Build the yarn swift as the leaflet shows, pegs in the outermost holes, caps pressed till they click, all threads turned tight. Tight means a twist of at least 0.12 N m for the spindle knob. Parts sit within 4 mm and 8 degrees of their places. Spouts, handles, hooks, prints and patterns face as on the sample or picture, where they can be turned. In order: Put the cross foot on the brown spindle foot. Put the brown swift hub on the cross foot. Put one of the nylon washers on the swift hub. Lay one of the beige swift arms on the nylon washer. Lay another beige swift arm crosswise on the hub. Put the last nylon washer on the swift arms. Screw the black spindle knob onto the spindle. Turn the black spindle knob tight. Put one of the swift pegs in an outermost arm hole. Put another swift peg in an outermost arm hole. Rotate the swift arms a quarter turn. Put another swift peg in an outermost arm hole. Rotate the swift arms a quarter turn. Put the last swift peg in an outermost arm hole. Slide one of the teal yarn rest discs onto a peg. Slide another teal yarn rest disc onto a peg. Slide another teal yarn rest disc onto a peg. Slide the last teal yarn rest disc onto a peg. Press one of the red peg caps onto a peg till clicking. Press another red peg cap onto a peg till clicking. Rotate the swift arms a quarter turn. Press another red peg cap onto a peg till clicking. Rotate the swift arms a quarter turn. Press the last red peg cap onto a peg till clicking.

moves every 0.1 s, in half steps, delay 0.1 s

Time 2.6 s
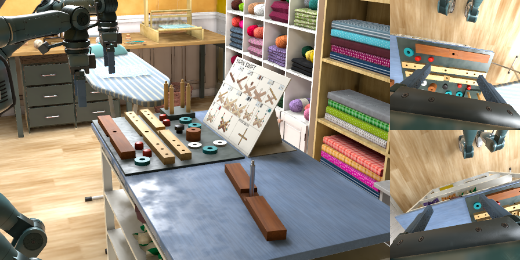C519 R422595581500600500471500596110e371547527 L424594680500600500470500596110e365551724

hold
R500496500 L500496500
R500482500e500482500 L500482500e500482500
R500466500e500464500 L500466500e500464500
R500454500e500454500 L500452500e500454500
R500446500e499454502 L500446500e500454498
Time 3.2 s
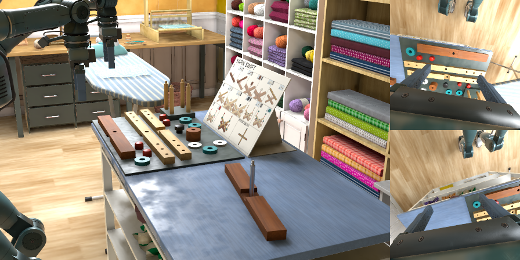C519 R422590581500600500471500596110e371543527 L424588680500600501470500596110e365547724

R500448500e499456502 L500450500e500456498
R500458500e500460500 L500458500e500458500
R500460500e500458500 L500460500e500458500
R500460500e500458500 L500460500e500458500
R500462500e500460500 L500462500e500460502
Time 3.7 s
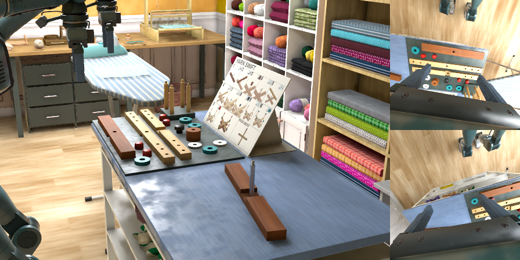C519 R422576581500600500471500596110e371529527 L424575680500600501471500596110e365533724

R500472500e501464498 L500472500e501464504
R500486500e501478498 L500488500e501478504
hold
hold
R500500500
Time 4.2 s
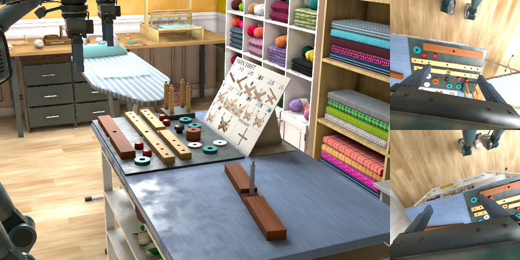C519 R422572581500600500471500596110e371524527 L424571680500600501470500596110e365528724

hold
L500498500
B501499499
B502496498
B504493496
B506490494
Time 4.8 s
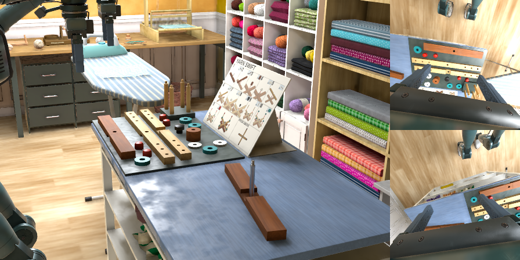C519 R423572580500600500472500596110e371524525 L425571679500600500471500596110e367528723

B508487492
B510484491
B512481490
B513478488
B515476486
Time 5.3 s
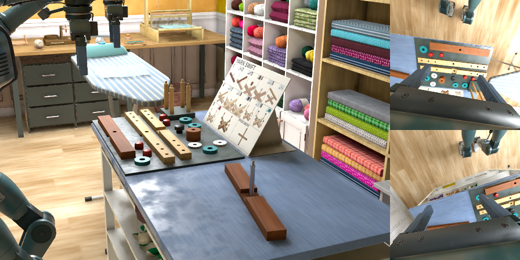C519 R428572570500600500475500597110e375524516 L434571668500600500474500597110e378528714

B516474485
B517471484
B518469483
B520467481
B521466480
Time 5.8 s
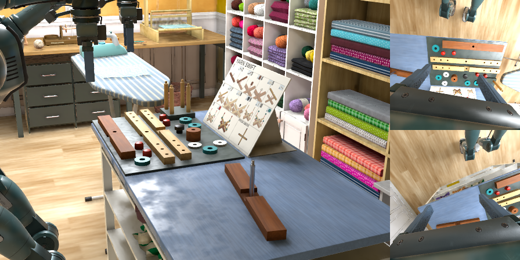C519 R437572551500600500480500598110e382524500 L449571649500600501480500598110e397528697

B522464480
B522463479
B522461478
B523460477
B524460478
